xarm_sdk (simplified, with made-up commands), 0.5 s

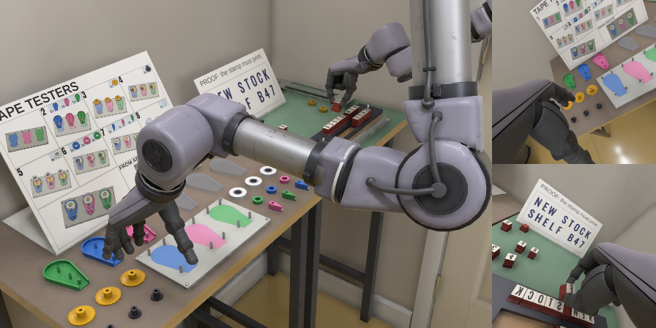R 232 -429 98, 11 -3 -99, 88 -46 11, 3, tips 14 33 124, 21 58 125, 5 44 67, -11 40 58, -27 38 54. L 338 334 167, -19 1 -98, -96 21 19, 96, tips 15 12 123, 26 -105 124, 5 -106 125, -16 -106 122, -40 -102 103. Base. Camera -23 907 708, 31 -80 -51, -94 -35 -2
right.set_servo_cartesian([231.7, -429.0, 97.9, 173.5, -1.6, 62.5])
right.set_gripper_position(30)
right.move_thumb(14.1, 32.6, 124.0)
right.move_index(21.4, 58.3, 125.1)
right.move_middle(5.0, 43.5, 66.7)
right.move_ring(-11.5, 40.2, 58.5)
right.move_little(-27.2, 37.9, 53.9)
left.set_servo_cartesian([338.3, 334.4, 167.2, 169.0, -1.8, -102.1])
left.set_gripper_position(850)
left.move_thumb(15.0, 12.0, 123.1)
left.move_index(25.9, -105.4, 124.4)
left.move_middle(5.0, -106.2, 125.3)
left.move_ring(-16.1, -106.4, 121.7)
left.move_little(-39.7, -102.0, 103.2)
base.move(0.0, 0.0, 0.0)

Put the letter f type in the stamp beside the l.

right.set_servo_cartesian([183.5, -412.0, 72.3, 171.2, -2.9, 54.6])
right.set_gripper_position(0)
right.move_thumb(16.5, 43.2, 121.1)
right.move_index(20.5, 47.8, 121.3)
right.move_middle(5.0, 44.0, 63.2)
right.move_ring(-11.6, 42.9, 55.9)
right.move_little(-27.2, 39.0, 52.0)
left.set_servo_cartesian([338.3, 334.0, 167.1, 169.1, -1.8, -102.1])
base.move(0.1, 0.0, 0.0)
